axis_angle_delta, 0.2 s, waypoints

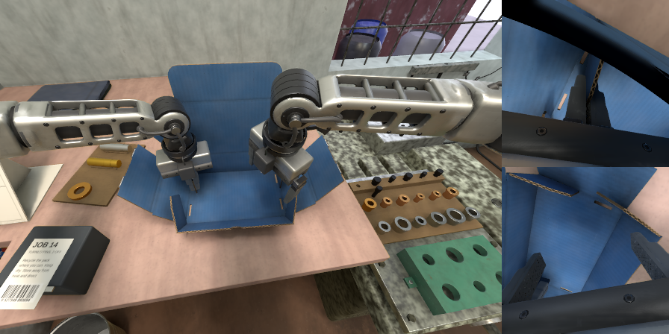R 396 -43 118, 16 7 -98, -77 -62 -17, 106. L 438 146 36, 1 -1 -100, 30 -96 1, 2. Base. Head 0 49. Camera 116 -1 470, 66 0 -75, 0 -100 0

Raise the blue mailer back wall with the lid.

right position: -1.2 -1.0 0.2; rotation: 0.17 -0.05 -0.98 9.2; gripper: 10.9
left position: 0.0 0.2 -1.2; rotation: 0.25 0.86 -0.44 0.6; gripper: 0.0
base: 0.0 0.0 0.0
